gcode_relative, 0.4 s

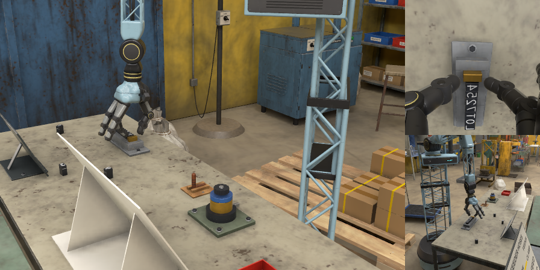R 549 268 74, 3 6 -100, 65 76 7, 36, tips 0 -31 175, 30 102 174, 0 28 178, -30 101 174. Camera -113 1720 651, 25 -90 -35, -96 -27 0

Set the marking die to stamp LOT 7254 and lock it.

G91 G1 X-20.9 Y-20.7 Z0.4 A0.0 B0.0 C0.0 S43.1
M100 (index) 0.0 8.8 -7.6
M100 (ring) 0.0 14.1 -11.4
